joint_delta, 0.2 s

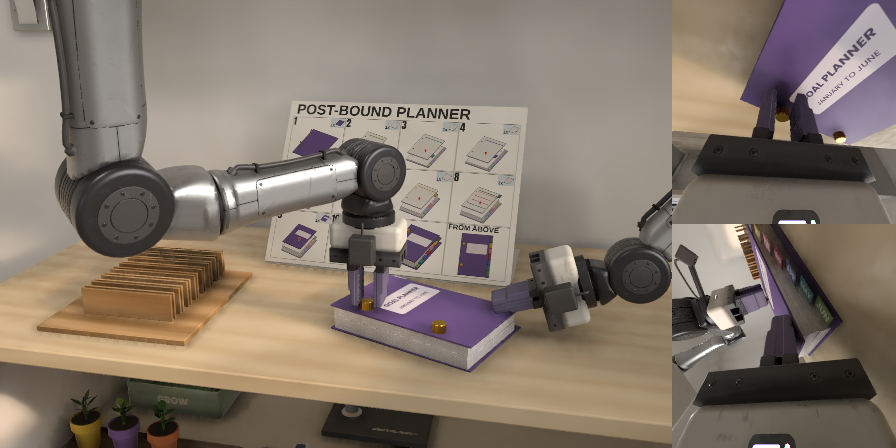R joints -13 55 -66 94 21 34 83, 146 -221 807, 44 84 -32, -15 -29 -95, 0. L joints 8 8 -72 98 10 -93 42, 206 -53 814, 0 0 -100, -51 -86 0, 20. Torso joints 593. Base. Camera -636 216 1184, 92 -25 -29, -26 -96 -1

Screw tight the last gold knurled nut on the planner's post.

R500499499499499496499500 L483514499521488497517500 B500500500
